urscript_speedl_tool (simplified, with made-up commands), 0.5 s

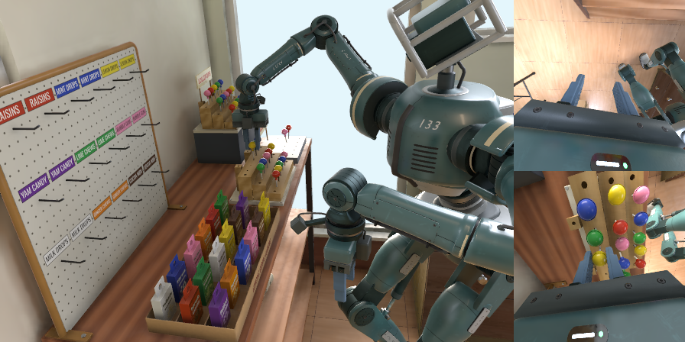R -60 538 1298, -1 100 1, 97 1 -23, 24. L 121 562 625, 0 100 0, 42 0 91, 53. Base. Camera 686, -4 44 90, 100 9 0

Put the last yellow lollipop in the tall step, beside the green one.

right: speedl(in_tool([0.000, 0.000, 0.016, 0.02, -0.01, 0.00]), a=5)
right: rq_move(204)
left: speedl(in_tool([0.000, 0.000, 0.000, 0.00, 0.00, 0.00]), a=5)
left: rq_move(133)
set_base([0.000, 0.000, 0.000])
